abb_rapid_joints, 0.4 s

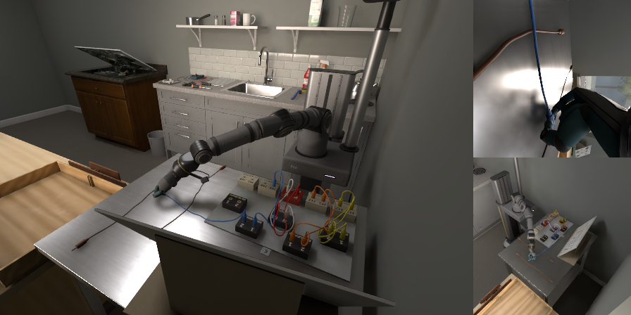R joints 15 75 -42 39 28 25 -35, 638 -396 103, -10 -61 -79, 99 -16 0, 2, tips 14 28 90, 15 48 91, 6 37 55. Torso joints 548. Base. Camera 1102 143 621, -78 -40 -49, -47 88 1
MoveAbsJ [15.4,75.2,-42.0,38.8,28.3,25.3,-35.0], vmax, fine, tool0;
g_MoveTo 1.9;
Set_thumb [14.4,27.9,90.3];
Set_index [15.4,48.0,91.4];
Set_middle [5.7,36.9,55.3];
Set_torso [548.2];
Set_base [0.0,0.0,0.0];

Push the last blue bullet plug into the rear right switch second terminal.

MoveAbsJ [17.2,67.6,-45.6,31.2,31.8,41.1,-38.3], vmax, fine, tool0;
g_MoveTo 0.3;
Set_thumb [15.4,33.9,87.3];
Set_index [16.4,42.0,88.5];
Set_middle [5.7,38.0,52.0];
Set_torso [549.5];
Set_base [-0.2,0.1,0.0];
